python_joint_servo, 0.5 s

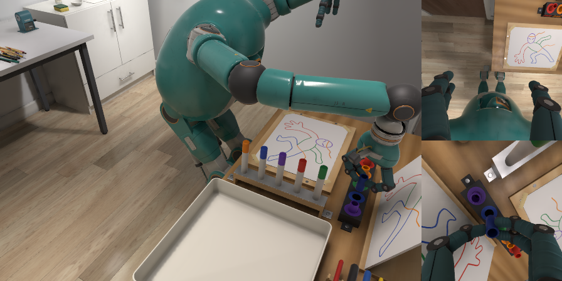R joints 110 72 -75 60 102 -94 -137, 616 -385 879, -6 9 -99, -87 49 10, 11, tips 0 -16 129, 12 12 130, -12 12 130. L joints 140 45 -53 97 -58 115 6, 371 23 1128, 0 0 -100, 0 -100 0, 126, tips 0 75 145, 12 -74 147, -12 -74 147. Torso joints 362. Base. Camera 594 -1041 1424, -42 68 -60, 86 51 -1
right.servo_j([1.917, 1.251, -1.306, 1.044, 1.787, -1.646, -2.384])
right.gripper.move(0.011)
right.move_thumb(0.000, -0.016, 0.129)
right.move_index(0.012, 0.012, 0.130)
right.move_middle(-0.012, 0.012, 0.130)
left.servo_j([2.447, 0.790, -0.932, 1.694, -1.015, 2.012, 0.100])
left.gripper.move(0.126)
left.move_thumb(0.000, 0.075, 0.145)
left.move_index(0.012, -0.074, 0.147)
left.move_middle(-0.012, -0.074, 0.147)
torso.move(0.362)
base.move(0.000, 0.000, 0.000)

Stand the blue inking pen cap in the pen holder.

right.servo_j([1.903, 1.254, -1.306, 1.064, 1.774, -1.626, -2.373])
right.gripper.move(0.000)
right.move_thumb(0.000, -0.013, 0.128)
right.move_index(0.012, 0.009, 0.129)
right.move_middle(-0.012, 0.009, 0.128)
left.servo_j([2.446, 0.790, -0.933, 1.694, -1.015, 2.012, 0.100])
